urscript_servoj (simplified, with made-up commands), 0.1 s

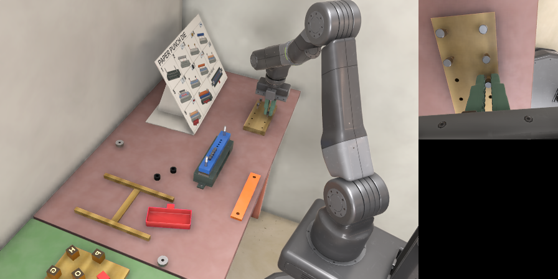R joints 32 43 82 0 56 -135, 469 -335 44, 0 0 -100, -97 -23 0, 8. Torso joints 383. Base. Camera 18 801 908, 40 -65 -65, -82 -57 7
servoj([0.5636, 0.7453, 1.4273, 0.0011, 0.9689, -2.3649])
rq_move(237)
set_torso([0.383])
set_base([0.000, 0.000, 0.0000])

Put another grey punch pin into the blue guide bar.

servoj([0.5641, 0.7332, 1.4211, 0.0010, 0.9871, -2.3652])
rq_move(255)
